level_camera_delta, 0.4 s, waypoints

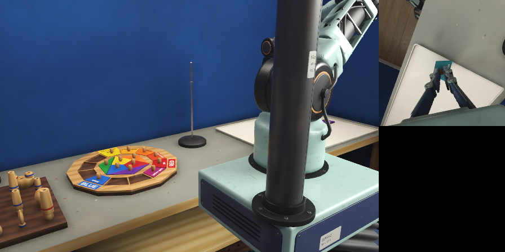R 287 356 1121, 0 100 0, -96 0 26, 12. Base. Camera 448, 0 30 95, 100 2 0

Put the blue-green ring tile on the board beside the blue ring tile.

R359500449499461501488
